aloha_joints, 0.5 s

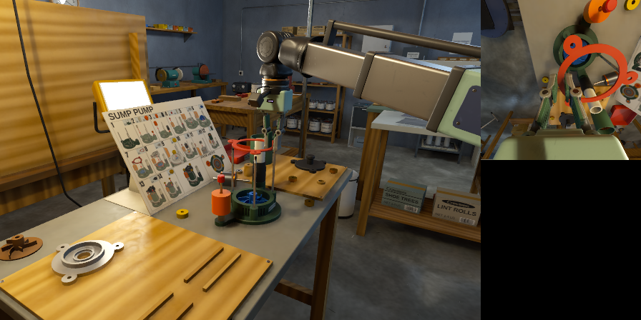R joints 17 101 114 113 0 -102 -108, 691 -202 195, 0 0 -100, 100 2 0, 11. Torso joints 666. Base. Camera 372 487 406, 49 -81 -32, -86 -52 2
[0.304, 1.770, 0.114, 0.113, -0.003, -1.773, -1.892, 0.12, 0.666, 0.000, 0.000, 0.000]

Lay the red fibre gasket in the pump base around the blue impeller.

[0.304, 1.751, 0.112, 0.111, -0.003, -1.754, -1.899, 0.00, 0.666, 0.000, 0.000, 0.000]
